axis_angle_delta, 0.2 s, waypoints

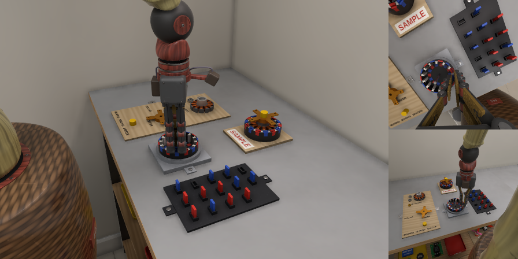R 390 148 59, -1 -1 -100, -19 -98 1, 7. Camera 335 -479 471, 13 85 -51, 99 -16 -1

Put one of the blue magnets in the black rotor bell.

position: 0.0 0.0 -0.1; rotation: 0.92 -0.37 -0.14 0.2; gripper: 1.4
